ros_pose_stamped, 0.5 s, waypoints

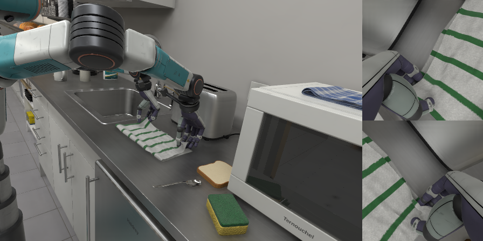R 556 -376 935, -33 -10 -94, 90 27 -34, 18, tips 15 31 122, 21 64 123, 4 64 123, -12 64 120, -28 69 108. L 527 -145 933, -35 11 -93, -89 28 37, 19, tips 15 -30 122, 21 -64 123, 4 -64 123, -13 -64 120, -28 -66 108. Camera 83 -933 1289, 59 73 -35, 80 -59 13
right_pose: {position: {x: 0.5559, y: -0.3757, z: 0.9346}, orientation: {x: -0.590, y: -0.789, z: 0.138, w: 0.103}}
right_gripper: {position: 0.0184}
right_thumb: {thumb_x: 0.0154, thumb_y: 0.0310, thumb_z: 0.1217}
right_index: {index_x: 0.0210, index_y: 0.0644, index_z: 0.1225}
right_middle: {middle_x: 0.0042, middle_y: 0.0643, middle_z: 0.1230}
right_ring: {ring_x: -0.0123, ring_y: 0.0643, ring_z: 0.1197}
right_little: {little_x: -0.0283, little_y: 0.0691, little_z: 0.1082}
left_pose: {position: {x: 0.5274, y: -0.1446, z: 0.9326}, orientation: {x: 0.582, y: -0.791, z: -0.151, w: 0.113}}
left_gripper: {position: 0.0189}
left_thumb: {thumb_x: 0.0149, thumb_y: -0.0304, thumb_z: 0.1221}
left_index: {index_x: 0.0212, index_y: -0.0642, index_z: 0.1225}
left_middle: {middle_x: 0.0044, middle_y: -0.0644, middle_z: 0.1232}
left_ring: {ring_x: -0.0127, ring_y: -0.0644, ring_z: 0.1197}
left_little: {little_x: -0.0276, little_y: -0.0664, little_z: 0.1079}

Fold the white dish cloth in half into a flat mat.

right_pose: {position: {x: 0.5747, y: -0.3748, z: 0.9473}, orientation: {x: -0.590, y: -0.790, z: 0.136, w: 0.101}}
right_gripper: {position: 0.0243}
right_thumb: {thumb_x: 0.0154, thumb_y: 0.0280, thumb_z: 0.1217}
right_index: {index_x: 0.0210, index_y: 0.0674, index_z: 0.1225}
right_middle: {middle_x: 0.0042, middle_y: 0.0665, middle_z: 0.1230}
right_ring: {ring_x: -0.0124, ring_y: 0.0686, ring_z: 0.1197}
right_little: {little_x: -0.0283, little_y: 0.0713, little_z: 0.1081}
left_pose: {position: {x: 0.5467, y: -0.1419, z: 0.9433}, orientation: {x: 0.582, y: -0.791, z: -0.149, w: 0.113}}
left_gripper: {position: 0.0229}
left_thumb: {thumb_x: 0.0149, thumb_y: -0.0284, thumb_z: 0.1221}
left_index: {index_x: 0.0212, index_y: -0.0662, index_z: 0.1235}
left_middle: {middle_x: 0.0044, middle_y: -0.0665, middle_z: 0.1232}
left_ring: {ring_x: -0.0127, ring_y: -0.0666, ring_z: 0.1197}
left_little: {little_x: -0.0276, little_y: -0.0685, little_z: 0.1079}
